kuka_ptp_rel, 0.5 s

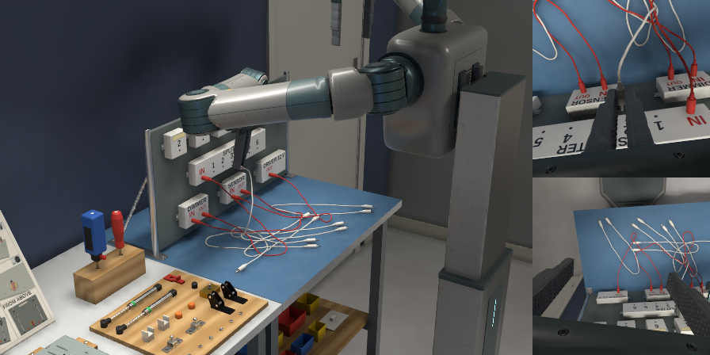R joints 118 29 -67 126 -48 102 -63, 342 -106 1467, 1 0 -100, 18 98 0, 128. L joints 80 34 -90 115 69 -87 83, 580 126 1107, 20 1 -98, -2 100 0, 11. Torso joints 924. Base. Camera -655 1761 1909, 53 -76 -38, -82 -57 -1

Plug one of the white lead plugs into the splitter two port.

L: PTP_REL {A1 -0.21, A2 -0.03, A3 0.12, A4 -0.58, A5 -0.12, A6 0.14, A7 -0.54}
L: GRIP(0.1)
